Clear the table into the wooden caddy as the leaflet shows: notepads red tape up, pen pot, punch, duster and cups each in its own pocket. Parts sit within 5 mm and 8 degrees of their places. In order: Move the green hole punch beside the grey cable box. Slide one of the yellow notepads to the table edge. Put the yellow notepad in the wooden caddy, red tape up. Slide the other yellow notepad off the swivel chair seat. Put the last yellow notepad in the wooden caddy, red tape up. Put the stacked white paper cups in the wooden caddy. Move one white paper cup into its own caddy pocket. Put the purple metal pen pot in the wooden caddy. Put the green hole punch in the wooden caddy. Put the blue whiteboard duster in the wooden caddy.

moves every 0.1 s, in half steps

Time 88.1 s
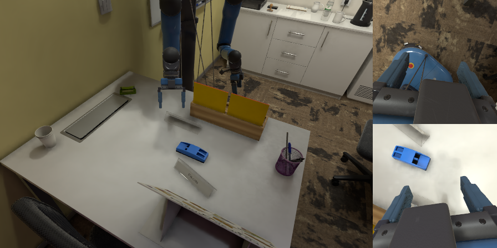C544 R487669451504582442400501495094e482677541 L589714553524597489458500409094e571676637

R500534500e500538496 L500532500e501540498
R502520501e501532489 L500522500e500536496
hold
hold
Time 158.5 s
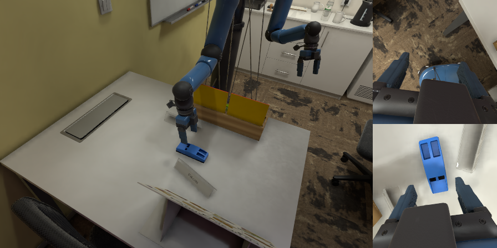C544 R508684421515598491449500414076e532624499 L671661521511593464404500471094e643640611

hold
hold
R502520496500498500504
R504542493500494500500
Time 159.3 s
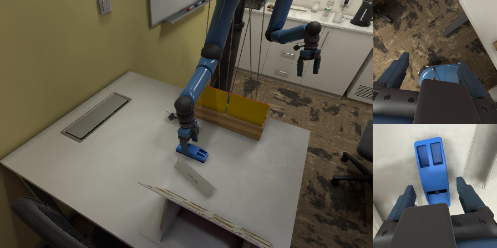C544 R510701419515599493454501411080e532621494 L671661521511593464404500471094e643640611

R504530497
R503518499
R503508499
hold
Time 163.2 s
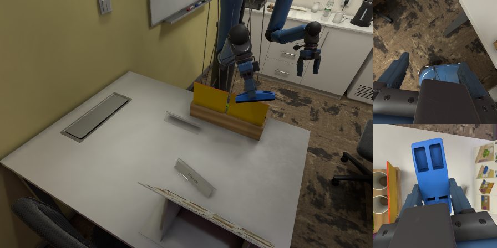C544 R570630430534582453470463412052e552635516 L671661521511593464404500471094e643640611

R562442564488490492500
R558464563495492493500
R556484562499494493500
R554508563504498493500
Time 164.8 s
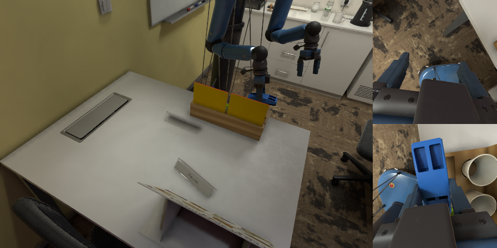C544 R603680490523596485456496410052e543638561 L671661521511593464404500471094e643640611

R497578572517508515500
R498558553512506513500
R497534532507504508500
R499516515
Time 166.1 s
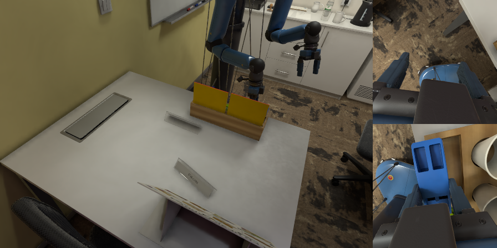C544 R596694489515599493453501412052e543638561 L671661521511593464404500471094e643640611

R470518443
R482522464
R494524490
R500524500
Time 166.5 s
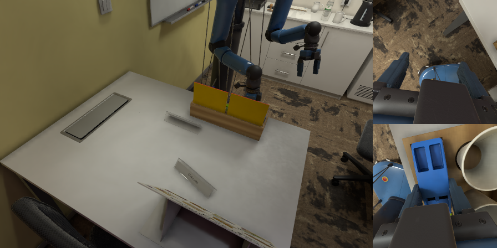C544 R593699483514599492453500412052e547639558 L671661521511593464404500471094e643640611

R499522502
R500516500
R500510500
hold
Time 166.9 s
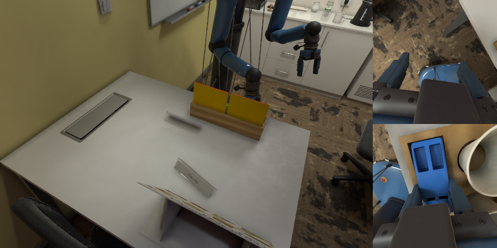C544 R593702483514599492453500412052e547639558 L671661521511593464404500471094e643640611

R500500500
hold
hold
R500500500500500500510
R500500500500500500509
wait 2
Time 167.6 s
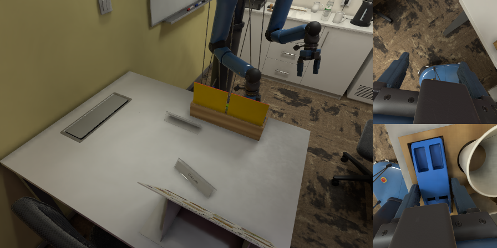C544 R593702483515599492453500412061e547639558 L671661521511593464404500471094e643640611

hold
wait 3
R499486502
R496472503
R495452502
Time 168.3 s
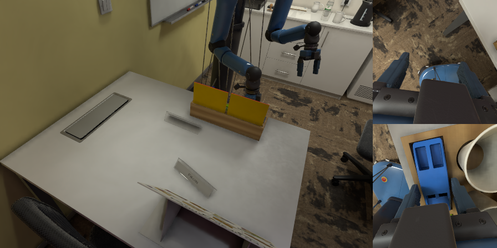C544 R592699483515599492453500412061e547639559 L671661521511593464404500471094e643640611

R496434504
R501428516
R509432531
R522440549
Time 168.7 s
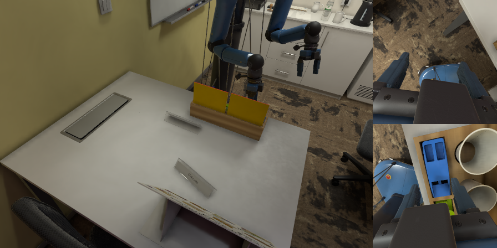C544 R593684487515599492453500412061e545639560 L671661521511593464404500471094e643640611

R532446565
R536450572
R537456570
R528466552
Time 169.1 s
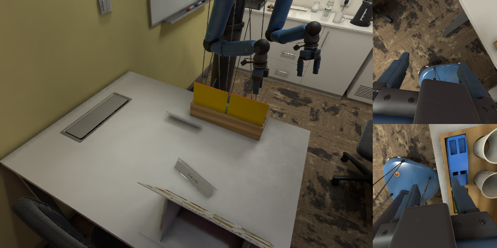C544 R601673502514599491452499412061e538638561 L671661521511593464404500471094e643640611

R517480533
R510492516
hold
R500498500
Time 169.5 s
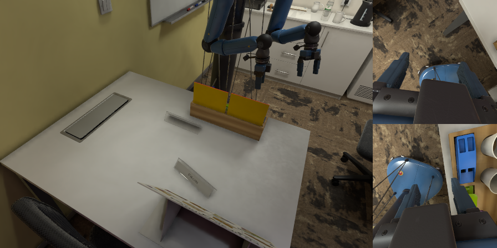C544 R603670506514599492452500412061e537638560 L671661521511593464404500471094e643640611

hold
hold
hold
hold
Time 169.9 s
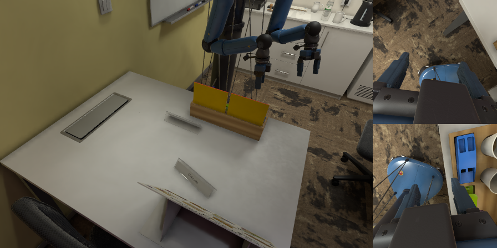C544 R603670506514599492453500412061e537638560 L671661521511593464404500471094e643640611

hold
hold
hold
hold
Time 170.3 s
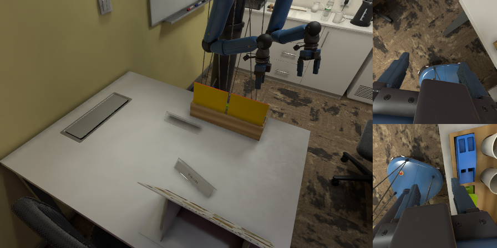C544 R603670506515599492453500412061e537638560 L671661521511593464404500471094e643640611

done
